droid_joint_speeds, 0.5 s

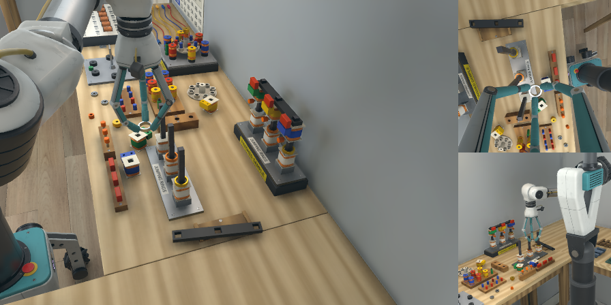R joints 47 54 -64 128 63 -96 -66, 444 -209 159, 1 0 -100, -68 73 -1, 25, tips 0 -17 199, 17 10 199, -16 10 199. Torso joints 497. Base. Camera 285 -829 630, 39 65 -65, 89 -45 8

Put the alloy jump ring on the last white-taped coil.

[0.19, -0.30, -0.05, -0.28, 0.05, -0.08, -0.34, 0.94, 0.000, 0.000, 0.000, 0.000, 0.000, 0.000, 0.000, 0.000, 0.000, 0.000, 0.000, 0.000, 0.000]
